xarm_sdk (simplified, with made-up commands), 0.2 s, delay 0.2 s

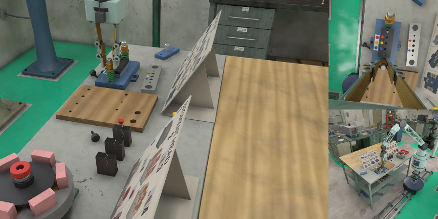R 707 -395 966, 0 0 -100, 1 -100 0, 36. Base. Camera -358 -855 1515, 81 18 -56, 23 -97 2
arm.set_servo_cartesian([706.7, -394.5, 966.0, -179.9, 0.1, 0.5])
arm.set_gripper_position(174)
base.move(0.0, 0.0, 0.0)

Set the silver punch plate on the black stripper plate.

arm.set_servo_cartesian([706.5, -394.4, 971.8, -180.1, 0.0, 0.5])
arm.set_gripper_position(195)
